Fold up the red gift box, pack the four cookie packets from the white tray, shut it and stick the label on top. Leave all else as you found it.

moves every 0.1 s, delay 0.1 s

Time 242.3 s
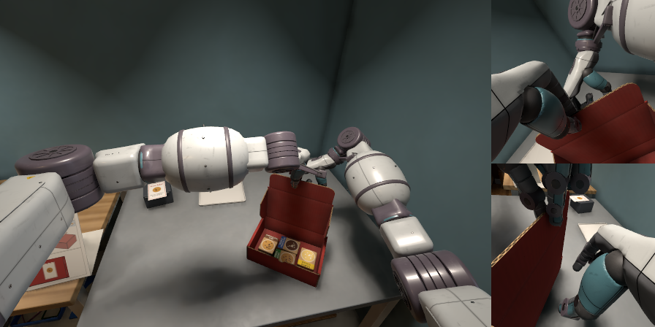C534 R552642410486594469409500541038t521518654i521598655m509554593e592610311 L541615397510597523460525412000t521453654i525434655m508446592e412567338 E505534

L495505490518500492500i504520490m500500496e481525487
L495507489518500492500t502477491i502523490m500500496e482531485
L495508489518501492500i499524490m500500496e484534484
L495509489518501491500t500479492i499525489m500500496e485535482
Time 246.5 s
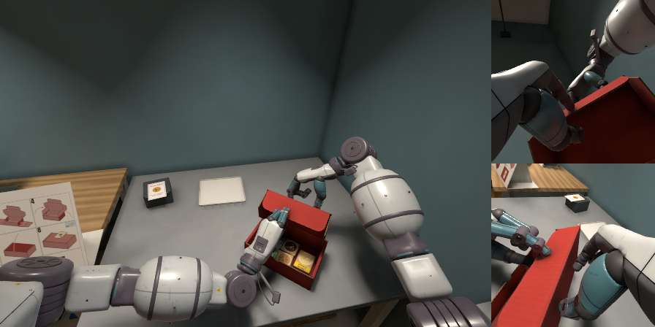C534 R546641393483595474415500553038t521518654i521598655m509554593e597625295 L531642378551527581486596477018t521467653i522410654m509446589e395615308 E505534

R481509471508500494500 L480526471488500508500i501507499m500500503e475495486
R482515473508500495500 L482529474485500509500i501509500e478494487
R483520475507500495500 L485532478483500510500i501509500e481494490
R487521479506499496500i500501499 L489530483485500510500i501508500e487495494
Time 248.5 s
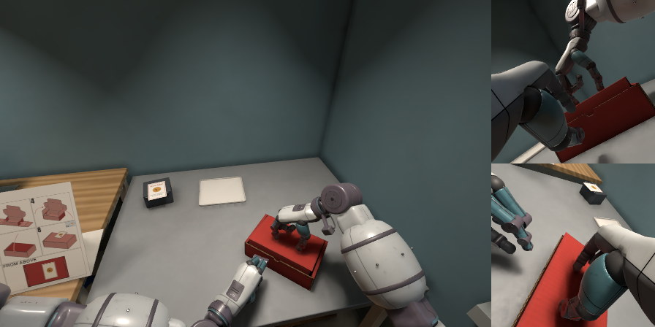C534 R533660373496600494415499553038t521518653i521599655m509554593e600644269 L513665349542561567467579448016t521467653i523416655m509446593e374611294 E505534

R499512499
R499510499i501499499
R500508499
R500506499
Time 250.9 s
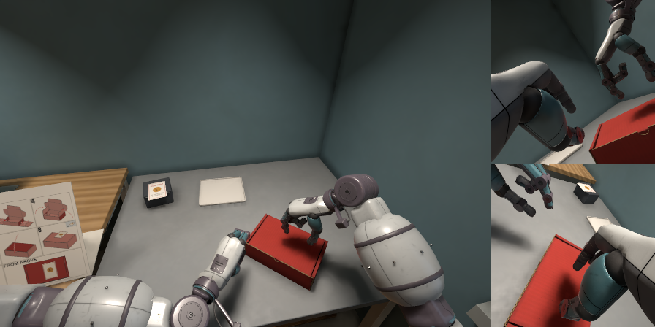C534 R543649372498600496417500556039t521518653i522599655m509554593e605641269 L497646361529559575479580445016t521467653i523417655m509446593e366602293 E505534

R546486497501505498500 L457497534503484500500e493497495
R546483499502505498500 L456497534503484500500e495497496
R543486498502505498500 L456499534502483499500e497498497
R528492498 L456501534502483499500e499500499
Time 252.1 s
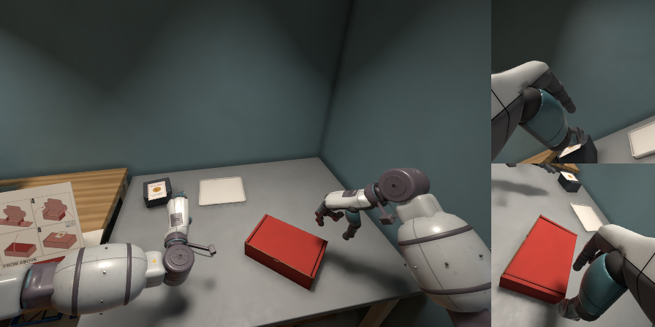C534 R567642372500600500423500563038t522518653i521598655m509554593e618636262 L441646403478552582518585451016t521467653i523417655m509446593e363600292 E505534

L458519533502484499500e515511509
L460523532502485499500e519514510
L462527531502486499500e522516511
L463531530502486500500e525517512
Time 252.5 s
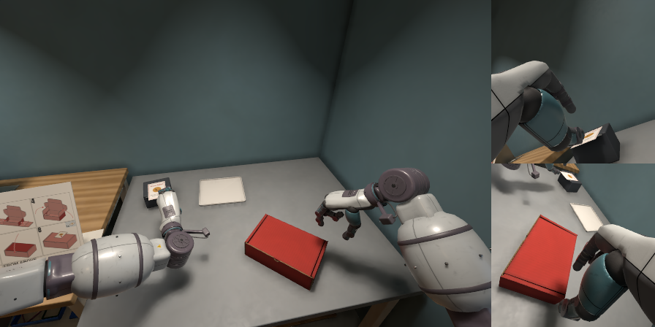C534 R567642372500600500423500563038t522518653i521598655m509554593e618636262 L424653416462550577529586458016t521467653i523417655m509446593e369604295 E505534

L465530528502487500500e526517513
L478520518501491500500
hold
L500501500
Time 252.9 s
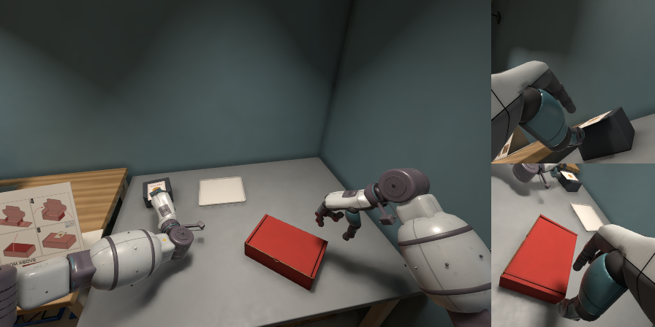C534 R567642371500600500423500563038t522518653i521598655m509554593e618636261 L411662424451549572535587465016t521467653i523417655m509446593e377609299 E505534

hold
hold
hold
hold
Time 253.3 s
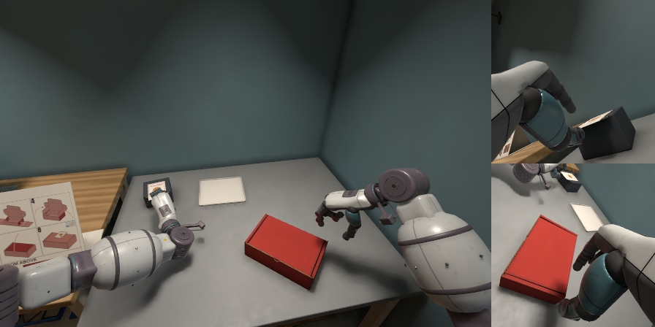C534 R567642371500600500423500563038t522518653i521598655m509554593e618636262 L412663424450549572535587465016t521467653i523417655m509446593e378610299 E505534

L500501501
hold
hold
hold
Rt500503500i500497500 L496506506
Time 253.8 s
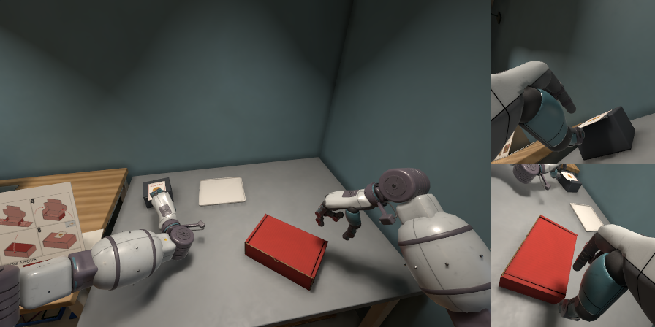C534 R567642371500600500423500563038t522518653i521598655m509554593e618636262 L412663425450549572535587465016t521467653i523417655m509446593e378610299 E505534

Rt500507500i500493500 L491511513
Rt500510500i501490500 L489512516
Rt500511500i501489500 L490509515
Rt499510500i501489500 L491505513
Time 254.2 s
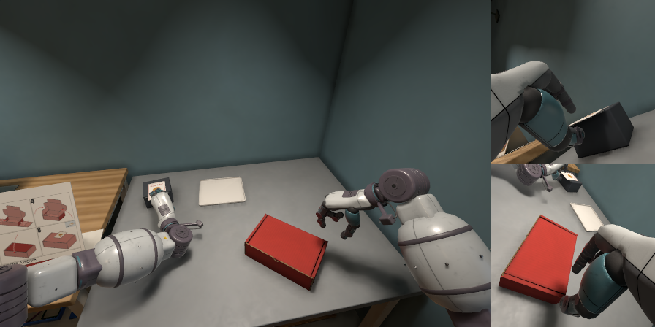C534 R567642371500600500423500563026t522526653i522590655m509554593e618636262 L408666429450549572535587465016t521467653i523417655m509446593e381611300 E505534

Rt500509500i501489500 L492502512
Rt500509500i501495500 L492500511
Rt500503500i501495500 L493501510
Rt500503500 L496501506
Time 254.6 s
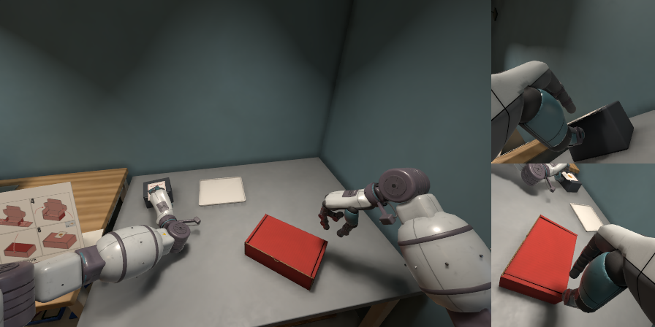C534 R567642371500600500423500563010t522537653i523579655m509554593e618636262 L405667435450549572535587465016t521467653i523417655m509446593e383611302 E505534

Rt500502499i500496499
Rt501509498i501491498m500500497 L500500500
Rt500502500i499500500m500500501
Rt500502500i500498500m499500500
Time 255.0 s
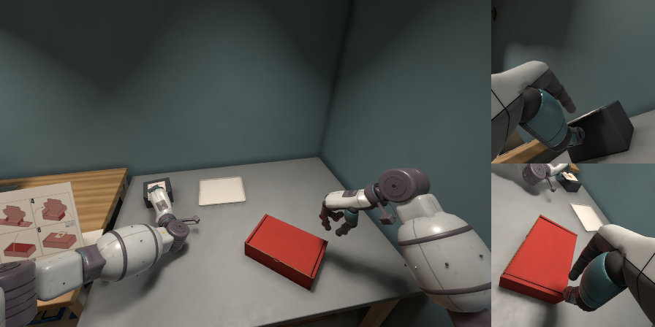C534 R567642371500600500423500563001t522542652i524572654m509554591e618636262 L404668436450549572535587465016t521467653i523417655m509446593e383611303 E505534

Rt499497501i499504501m500500502
hold
L500500499
hold
Ri500501500
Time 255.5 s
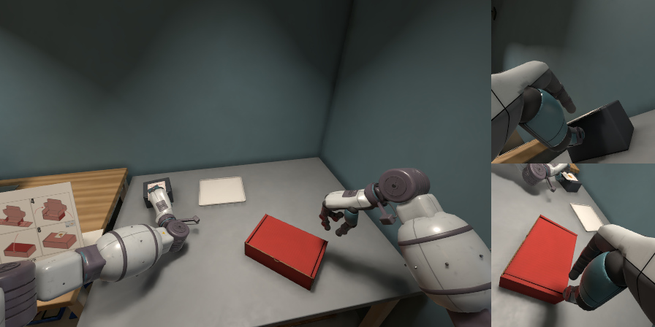C534 R567642371500600500423500563005t521540653i524576655m509554593e618636262 L404668435450549572535587465016t521467653i523417655m509446593e383611303 E505534

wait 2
Lt500497500i500503500
Lt500495500i500505500
hold
Lt500496500i501505500
Lt500496500i501505500
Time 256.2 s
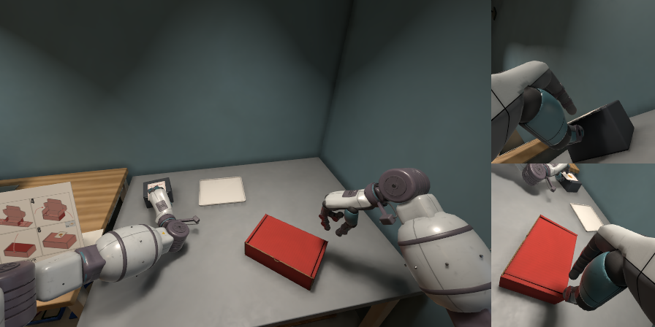C534 R567642371500600500423500563005t521540653i524576655m509554593e618636262 L404668435450549572535587465009t521463653i523421655m509446593e383611302 E505534

Lt500496500i501505500
Lt500496500i500505500
Lt500496500i500505500
Lt500496500i500505500
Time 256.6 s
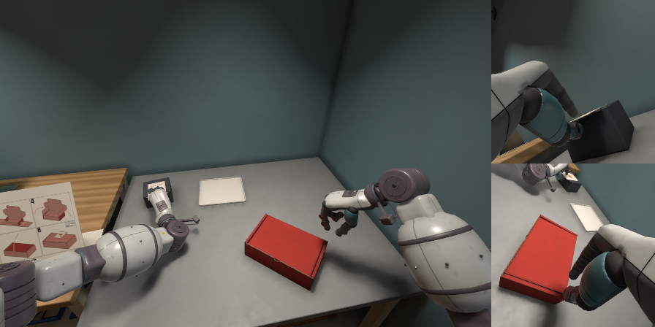C534 R567642371500600500423500563005t521540653i524576655m509554593e618636262 L404668435450549572535587465002t521459653i524427655m509446593e383611302 E505534

Lt500496500i501505500
Lt500496500i501505500
Lt500496500i500501500
L500500500t500495500
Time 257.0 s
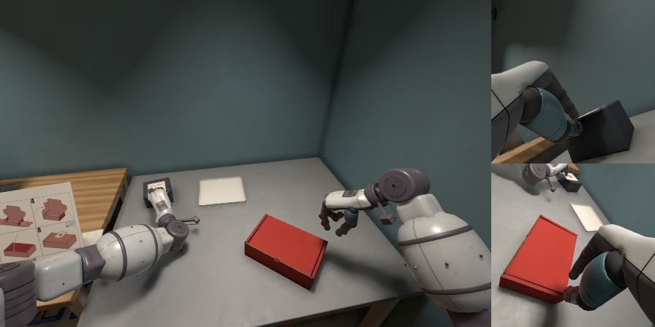C534 R567642371500600500423500563005t521540653i524576655m509554593e618636262 L404668435450549572535587465000t521455653i525431656m509446593e383611303 E505534

Lt500494499
Li501508498m500500499
Lt501493497i503514496m500500496
Lt501489495i503519493
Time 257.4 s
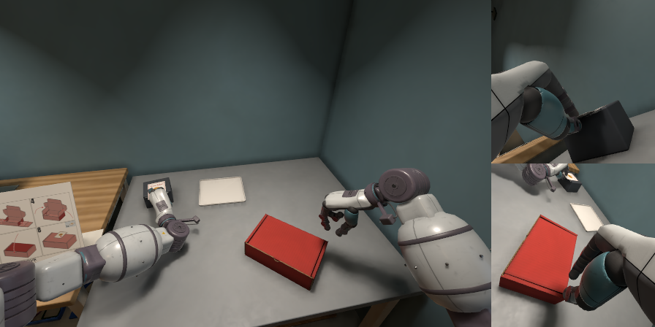C534 R567642371500600500423500563005t521540653i524576655m509554593e618636262 L404667435450549572535587465000t521451653i524431656m509446593e383611302 E505534

Li503517494m500500496
R500500500 L501499499t501488496m500500496
L503495496m500500496e494494500
L505489493i502515494m500500496
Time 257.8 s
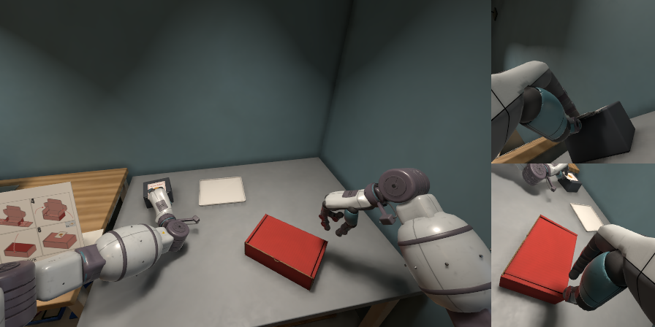C534 R567642371500600500423500563005t521540653i524576655m509554593e618636262 L404667435450548572535587465000t522451652i525433655m509446587e383611303 E505534

L508483490t500489496m500500496
L508477488
R500499499 L508476488i502513495m500500496
L508475488
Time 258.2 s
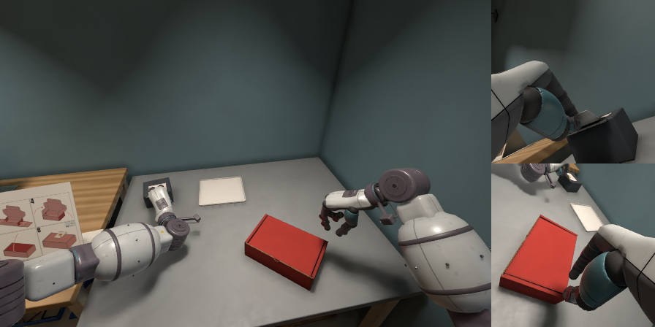C534 R567642371500600500423500563005t521540653i524576655m509554593e618636262 L407661432451549572535587465000t521450652i525435655m509446582e379608301 E505534

L509473487e487488496
L509468487t502489496m500498498e486486497
L510464486500500500500e486485497
L508472488
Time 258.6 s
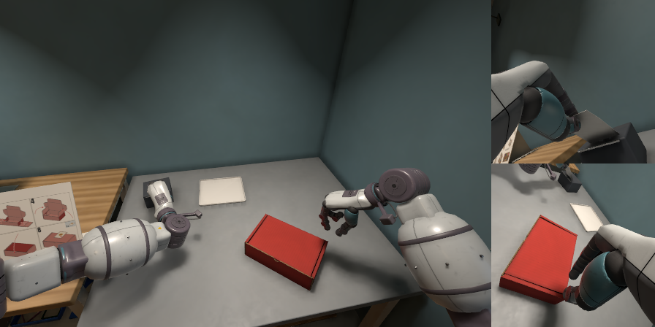C534 R567642371500600500423500563005t521540653i524576655m509554593e618636262 L410649427451549572535587465000t521450652i525435655m509445579e373604299 E505534

L504484494
hold
hold
hold
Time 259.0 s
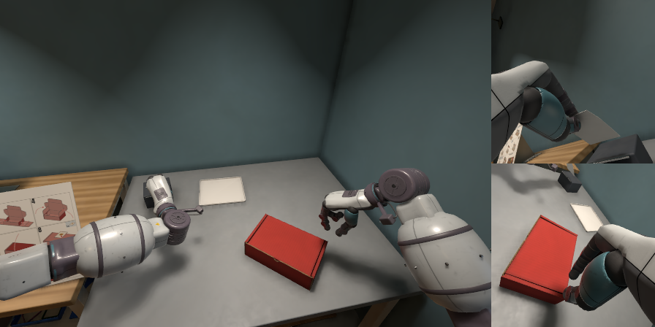C534 R567642371500600500423500563005t521540653i524576655m509554593e618636262 L412642424451549572535587464000t521450652i525435654m509444578e370601299 E505534

hold
hold
hold
L500499500
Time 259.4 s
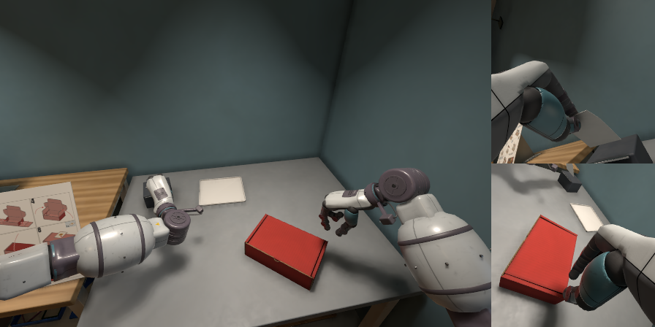C534 R567642371500600500423500563005t521540653i524576655m509554593e618636262 L412642424451549572535587465000t521450652i525435654m509444578e370601299 E505534

hold
hold
hold
L519500491500504500500
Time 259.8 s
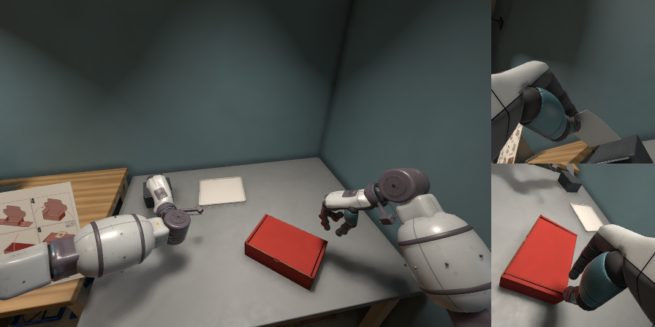C534 R567642371500600500423500563005t521540653i524576655m509554593e618636262 L412642424451549572535587465000t521450652i525435654m509444578e370601299 E505534

L538500483500508500500e501503499
L550501478500511500500e503504500
L550500479501511500500e504505501
L550500479501511500500e506506502
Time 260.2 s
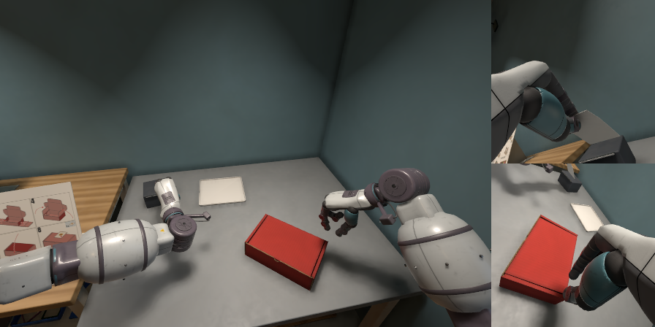C534 R567642371500600500423500563005t521540653i524576655m509554593e618636262 L425642418457549576532587462000t521450652i525435654m509444578e371602298 E505534

L549501479500510500500e507507502
L549500480500510500500e508507503
L549501479500511500500e509507503
L549501479501511500500e510507504
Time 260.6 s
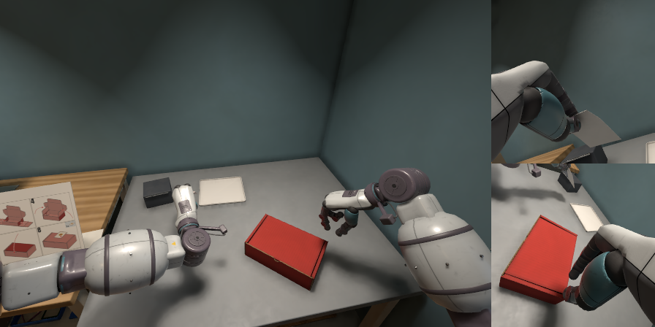C534 R567641371500600500423500563005t521540653i524576655m509554593e618636262 L446641410469549582526587458000t521450652i525435654m509444578e374605299 E505534

L549499480501511499500e511507505
L549500480500511499500e513508505
L548501480500511500500e513508505
L549499480501511500500t503489496e515507506
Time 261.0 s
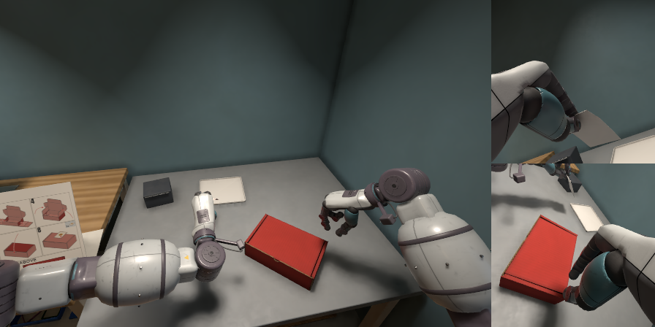C534 R567642371500600500423500563005t521540653i524576655m509554593e618636262 L466642402482548586520587455000t521450652i525435654m509444578e378608301 E505534

L549501480501511500500e516508507
L549500480500511500500e517508507
L549501479500511500500e517508507
L549499480501511500500e519508508
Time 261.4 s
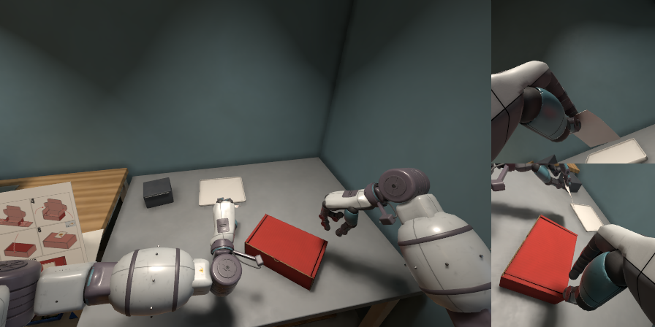C534 R567642371500600500423500563005t521540653i524576655m509554593e618636262 L487642394494548588512588453000t521450652i525436654m509444578e385611304 E505534

L548501480500511500500e520508508
L548500480500511500500e520508508
L548498480500511499500e521506508
L549501480500511499500e523507508
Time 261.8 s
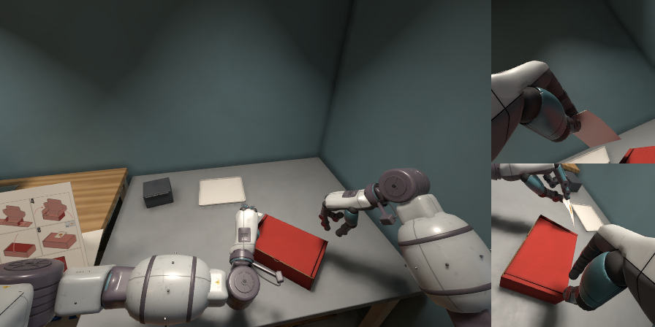C534 R567642371500600500423500563005t521540653i524576655m509554593e618636262 L507641386507547588505588453000t521450652i525436654m509444578e393614307 E505534

L549500480500511500500e524507508
L549500480501511500500e525506508
L547501481501511500500e524505508
L537508485500508499500e520506504
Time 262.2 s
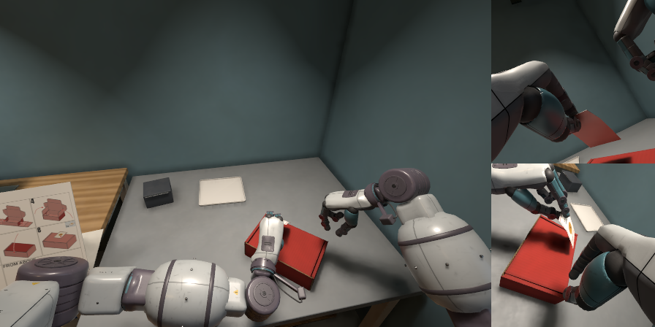C534 R567642371500600500423500563005t521540653i524576655m509554593e618636262 L528641377520546586499588453000t521450652i525436654m509444578e403617310 E505534

L524517490500506500500e515508500
L510521494500503500500e507507497
L501521496
L497516496499500500500
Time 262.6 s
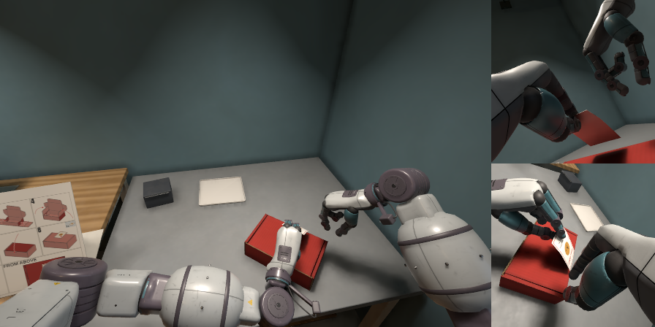C534 R567642371500600500423500563005t521540653i524576655m509554593e618636262 L539647373528546584495588454000t521450652i525436654m509444578e410620311 E505534

R497501502 L496512494498501501500
R483507511500499500500 L495510493497501502500
R467513521500498500500 L494512492496500502500
R457516527500497500500 L494513493495500502500e496501498
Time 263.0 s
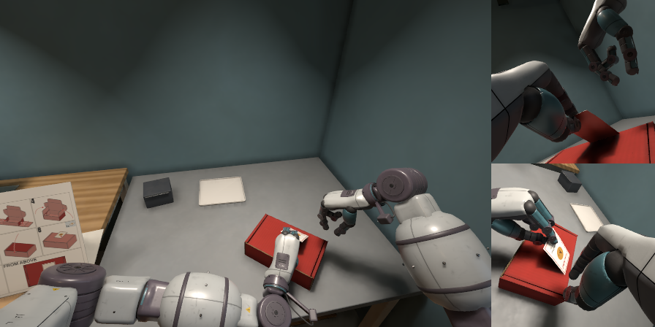C534 R565643373500600500422500563005t521540653i524576655m509554593e616636264 L538652371528548583493587452000t521450652i525436654m509444578e408622309 E505534

R457517528500497500500 L495513494495500503500e497500499
R462521522500497500500 L497511495e498500499
R469525515501497500500 L498510495498500502500
R480529505
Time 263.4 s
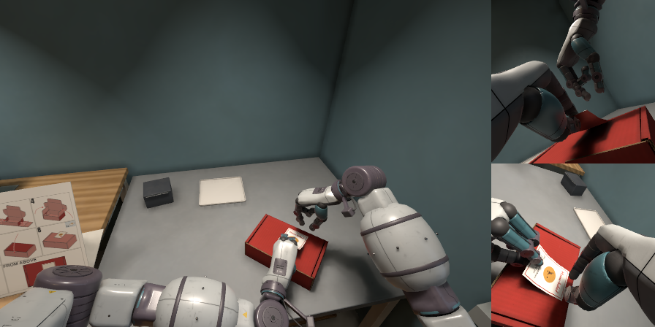C534 R548650383500600499420501560005t521540653i524576655m509554593e606638273 L536658367526554580491584447000t521450652i525436654m509444578e407623308 E505534

R490528498
R496523496
R499516497 L500500500
R500511499
